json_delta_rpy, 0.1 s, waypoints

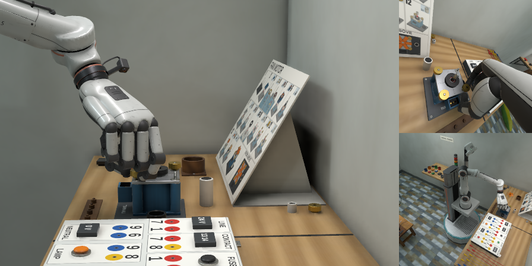R 504 103 78, 1 0 -100, 77 -64 1, 10, tips 24 46 154, 24 92 158, 9 62 105, -14 57 93, -31 55 84. Base. Camera 673 -1045 390, -4 98 -19, 100 4 0

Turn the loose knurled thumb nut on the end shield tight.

{"arm": {"position": {"x": -10.3, "y": -14.9, "z": -0.5}, "rotation": {"roll": 0.0, "pitch": 0.7, "yaw": -0.2}, "grip": 0.00, "thumb": {"thumb_x": 1.0, "thumb_y": 10.2, "thumb_z": -4.6}, "index": {"index_x": 2.6, "index_y": -15.5, "index_z": -6.6}, "middle": {"middle_x": 0.0, "middle_y": 0.0, "middle_z": -4.6}, "ring": {"ring_x": 0.1, "ring_y": 0.1, "ring_z": -4.3}, "little": {"little_x": 1.0, "little_y": 1.0, "little_z": -3.2}}, "base": {"forward": 0.1, "left": 0.0, "turn_left": 0.0}}
